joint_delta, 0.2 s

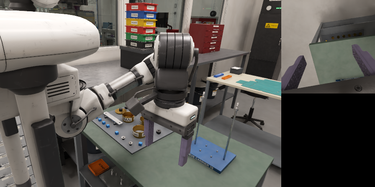R joints 10 109 58 123 57 105 38, 315 -322 1163, 2 -1 -100, 1 100 -1, 85. Torso joints 666. Base. Camera 8 -515 1440, 69 62 -37, 68 -73 4

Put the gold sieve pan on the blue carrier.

R389493459553467508550500 B500500500
